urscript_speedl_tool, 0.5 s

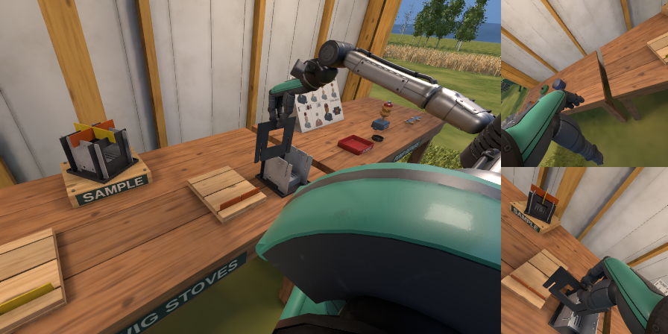R 92 237 608, -5 100 5, -69 -7 72, 0, tips 15 40 124, 20 53 126, 5 52 124, -13 50 122, -27 49 109. L -505 165 -305, 0 100 0, 86 0 -51, 96, tips 15 12 123, 21 -106 124, 4 -106 125, -13 -107 122, -28 -104 102. Base. Head -59 30. Camera 507, 4 54 84, 100 -7 0

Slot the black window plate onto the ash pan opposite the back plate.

speedl(in_tool([-0.188, -0.044, 0.023, 0.00, 0.00, -0.03]), a=5) # right
rq_move(254) # right
set_thumb([-0.002, 0.000, 0.000]) # right
set_index([0.000, 0.000, 0.000]) # right
set_middle([0.000, 0.000, 0.000]) # right
set_ring([0.000, 0.000, 0.000]) # right
set_little([0.000, 0.000, 0.000]) # right
speedl(in_tool([0.000, 0.000, 0.000, 0.00, 0.00, 0.00]), a=5) # left
rq_move(0) # left
set_thumb([0.000, 0.000, 0.000]) # left
set_index([0.000, 0.000, 0.000]) # left
set_middle([0.000, 0.000, 0.000]) # left
set_ring([0.000, 0.000, 0.000]) # left
set_little([0.000, 0.000, 0.000]) # left
set_base([0.000, 0.000, 0.000])
set_head([0.00, 0.00])
